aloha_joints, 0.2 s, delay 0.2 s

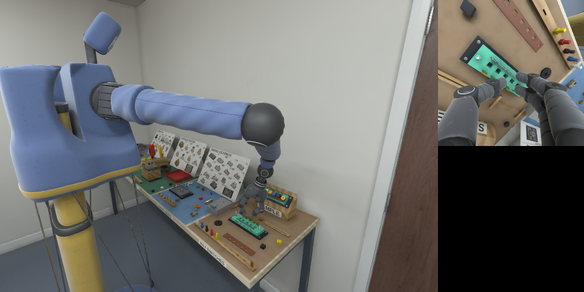R joints 80 72 -108 105 -63 7 -9, 565 -489 91, -13 26 -96, -62 73 28, 16, tips 0 -20 176, 15 19 178, -15 18 178. Torso joints 912. Base. Camera -179 -1102 720, 64 72 -26, 75 -67 -1
[1.395, 1.262, -1.881, 1.831, -1.092, 0.118, -0.151, 0.10, 0.000, -0.020, 0.176, 0.015, 0.019, 0.178, -0.015, 0.018, 0.178, 0.912, 0.000, 0.000, 0.000]

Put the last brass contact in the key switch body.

[1.431, 1.415, -1.949, 1.870, -1.085, 0.121, -0.289, 0.10, 0.000, -0.020, 0.176, 0.015, 0.019, 0.178, -0.015, 0.019, 0.178, 0.910, 0.000, 0.000, 0.001]
